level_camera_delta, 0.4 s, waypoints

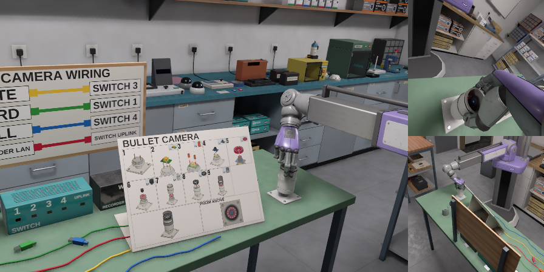R 314 502 1106, 0 100 0, -21 0 -98, 49, tips 15 14 122, 24 78 123, 6 78 123, -8 30 74, -17 31 65. Base. Camera 604, 3 35 94, 100 -8 0

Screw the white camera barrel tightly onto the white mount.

R500501501501571500485t501518496i499488499m499489497r500499495l501500494 B500500500
